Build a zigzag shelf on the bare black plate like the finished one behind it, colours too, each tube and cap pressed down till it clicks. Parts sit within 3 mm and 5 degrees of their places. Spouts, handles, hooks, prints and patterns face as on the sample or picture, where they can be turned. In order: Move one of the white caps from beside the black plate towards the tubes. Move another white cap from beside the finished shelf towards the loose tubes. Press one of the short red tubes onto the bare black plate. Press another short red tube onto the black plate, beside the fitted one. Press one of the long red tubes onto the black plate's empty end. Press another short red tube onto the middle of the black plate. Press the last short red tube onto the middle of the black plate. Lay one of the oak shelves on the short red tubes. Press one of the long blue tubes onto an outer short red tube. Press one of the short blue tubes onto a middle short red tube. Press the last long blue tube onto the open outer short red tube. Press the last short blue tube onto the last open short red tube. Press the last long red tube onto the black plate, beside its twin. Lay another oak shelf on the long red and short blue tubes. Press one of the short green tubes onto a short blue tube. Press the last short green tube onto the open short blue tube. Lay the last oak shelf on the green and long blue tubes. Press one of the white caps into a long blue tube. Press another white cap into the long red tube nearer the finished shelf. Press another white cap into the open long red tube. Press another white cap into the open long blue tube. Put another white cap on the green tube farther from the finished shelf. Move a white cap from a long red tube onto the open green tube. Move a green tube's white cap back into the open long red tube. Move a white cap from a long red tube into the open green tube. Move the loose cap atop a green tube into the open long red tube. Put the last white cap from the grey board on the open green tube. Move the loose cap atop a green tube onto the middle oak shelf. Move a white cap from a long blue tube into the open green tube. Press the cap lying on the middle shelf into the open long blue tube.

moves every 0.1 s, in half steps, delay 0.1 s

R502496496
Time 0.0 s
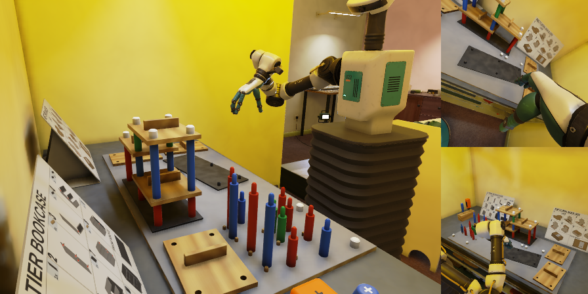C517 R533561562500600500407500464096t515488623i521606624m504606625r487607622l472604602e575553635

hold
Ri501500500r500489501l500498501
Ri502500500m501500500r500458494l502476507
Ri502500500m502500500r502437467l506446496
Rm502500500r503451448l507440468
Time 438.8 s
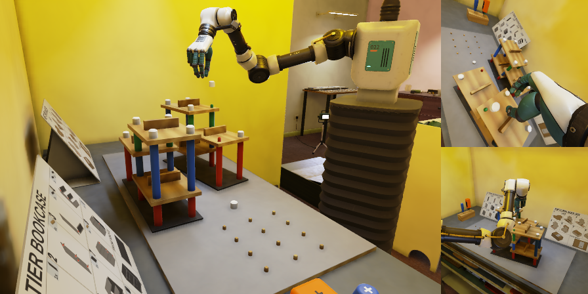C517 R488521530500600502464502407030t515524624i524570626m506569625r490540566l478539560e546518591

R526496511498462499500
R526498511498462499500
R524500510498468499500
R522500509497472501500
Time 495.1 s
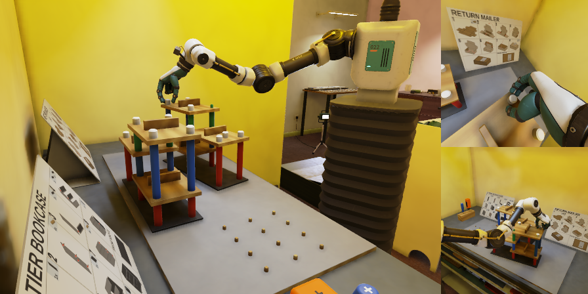C517 R450548549497598479408505538030t515524624i524570626m506569625r490540566l478539560e548528575

R505494498509498500500
R504494497510498498500
R503496499510498498500
R503494499509498500500
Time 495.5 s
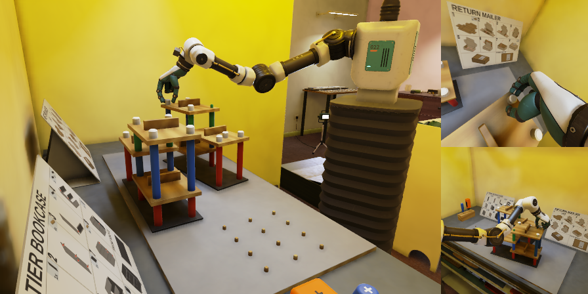C517 R450548549498599485407503537030t515524624i524570626m506569626r490540566l478539560e548527571

R505496498509498500500
R505494498507496499500
R504494500508496497500
R503494499510498498500
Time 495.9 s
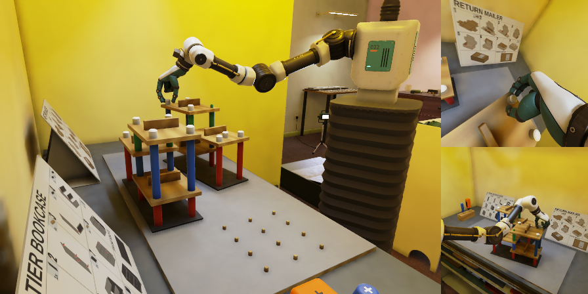C517 R450548549499600491406502535030t515524624i524570626m506569626r490540566l478539560e548526568

R504494497509498500500
R505496498509498500500
R504494500507498499500t500504500i500494500m500495500
R503496499504500500500
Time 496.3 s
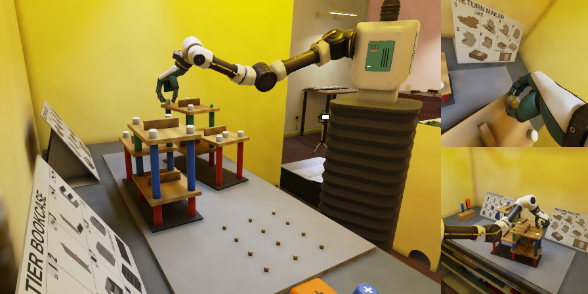C517 R450548549500600498406500533030t515524624i524569626m506569626r490540566l478539560e548525565

R504496502504500500500i500494500m500494500
R504496500t500503501i500494500m500494500
Rt499503501i500494500m500494500
Rt499504500i500494500m500499500
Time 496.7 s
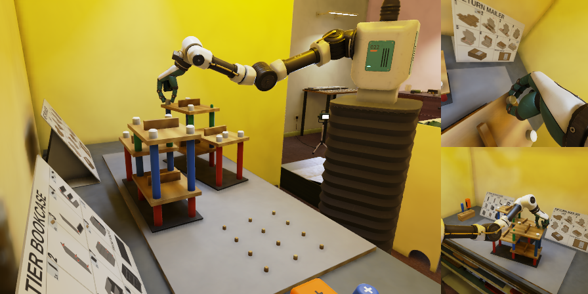C517 R450547549500600500406500533018t516528625i524561626m506562626r490540566l478539560e548524563

Rt500506499i499499499m500500499
Rt501507498i499496498m500495498
Rt502515495i498492497m500490496r500500497l501500498
Rt502518494i498489496m500488495
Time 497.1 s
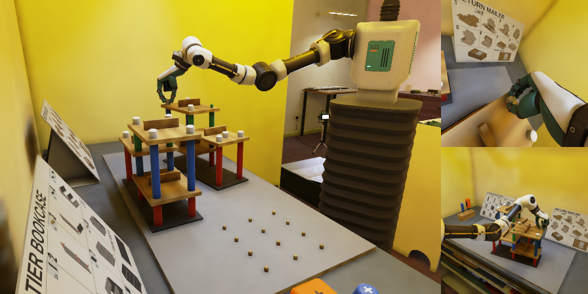C517 R450548549500600500406500533014t515531624i524560625m506562626r490540566l478539560e548524563

Rr500500497l501500497
Ri498490497r500500497
Rr500500497l501500498
Rr500500497l500500498
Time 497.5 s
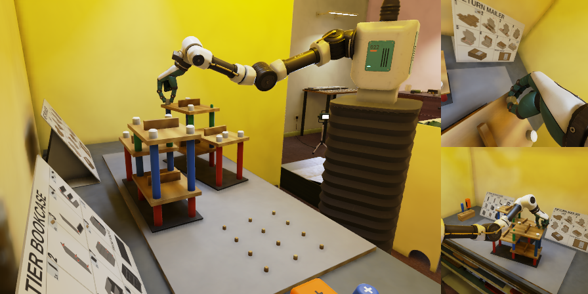C517 R450548549500600500406500533013t515532624i524558625m507561626r490540562l479539556e548524563

hold
R506490501t503518494r500500497l500500498
R504480502
R506466501r500501498l500501498
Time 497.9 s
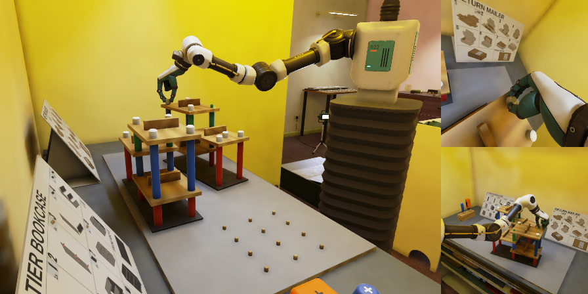C517 R450547549500600501406500533012t515532624i524558626m507561626r490540559l479540554e548524563

R511454497499498502500
R523450491500494500500
R537456486500488500500r499501499l500501499
R552468478500482500500
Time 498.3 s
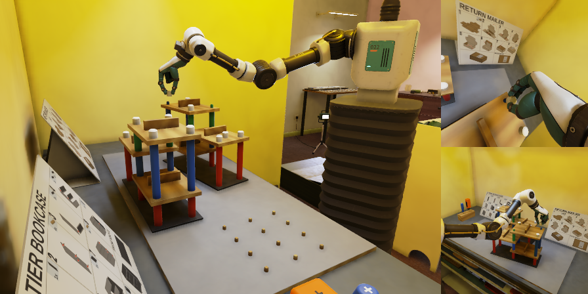C517 R453538547500600500405500530012t515532624i524558626m507561625r490541557l478541552e547523563

R569480471500476500500t503519493m499488495l500501499
R583490467498472499500t504521493i498489496m499487495r500501499
R595496462499468497500t504524491i497488495m498486494
R599506462501466498500t503525491i497487495r500501499
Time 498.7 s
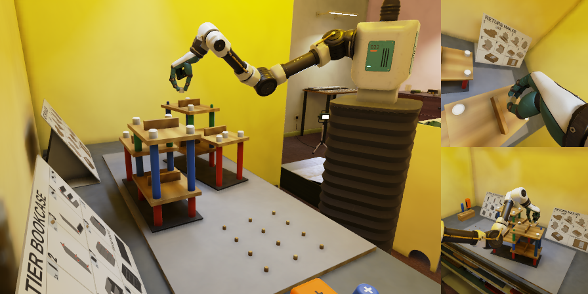C517 R467535541499600500401499513012t516532624i525558625m507560626r490542556l478542551e549531572

R601516463502464496500t503525490i497488495
R595524469503466495500
R584524474504472493500
R564520482504478493500
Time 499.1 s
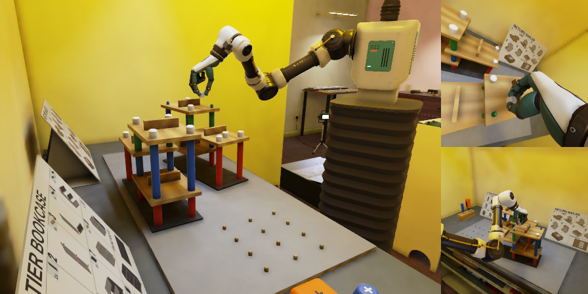C517 R487539534500600502401501488011t516533624i524558625m504560626r490543556l478542551e554537585

R543512487503486495500
R524506492502492496500t501524491m501487494
Rt500517495i498491497m501490496
hold
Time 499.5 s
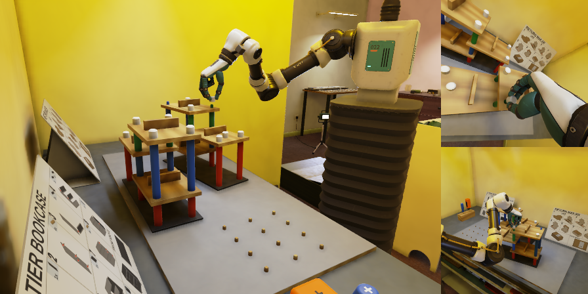C517 R495542532503600505402504479011t516532624i524558625m505560626r490543556l478542551e555539590

hold
Ri498492497
hold
hold
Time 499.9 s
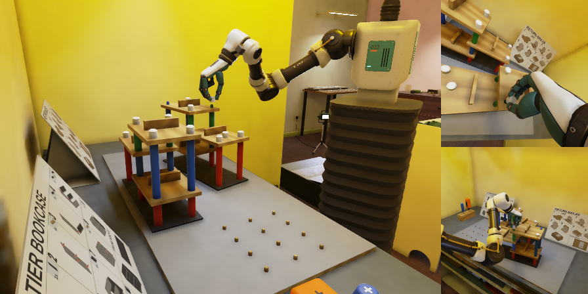C517 R495542532503600505402504479012t515531625i524558625m505560626r490543556l478542551e555538590

R498500499504500500500
R496506498509500500500
R499512497507500499500
R502514496
